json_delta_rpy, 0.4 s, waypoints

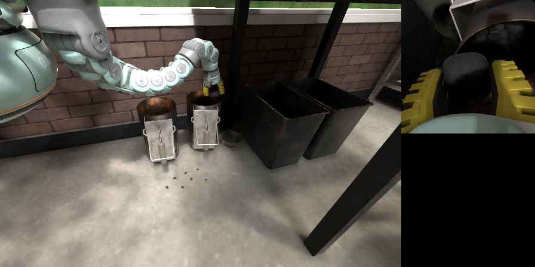R 690 206 359, 25 15 -96, -91 37 -18, 46. Camera 379 -547 719, 25 76 -60, 95 -30 2

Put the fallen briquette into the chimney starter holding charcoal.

{"arm": {"position": {"x": -26.1, "y": 68.8, "z": 6.8}, "rotation": {"roll": 0.8, "pitch": 0.0, "yaw": -1.3}, "grip": 0.42}}
